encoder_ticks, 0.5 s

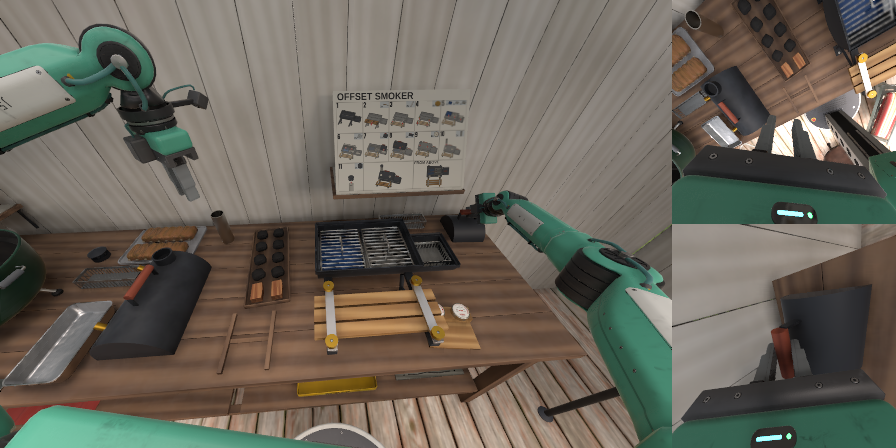R joints 74 30 -84 26 -78 33 -111, 919 -464 104, 70 9 -71, -70 -9 -70, 22. L joints 123 63 -96 112 -68 106 -159, 479 336 435, -1 1 -100, -50 -86 0, 24. Torso joints 636. Base. Head 6 41. Camera 140 9 675, 75 8 -66, 10 -99 0
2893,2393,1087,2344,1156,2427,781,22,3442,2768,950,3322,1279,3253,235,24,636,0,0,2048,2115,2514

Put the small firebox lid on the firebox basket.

2940,2492,1021,2529,1078,2426,941,0,3444,2769,951,3324,1280,3254,237,24,636,0,0,2048,2115,2515
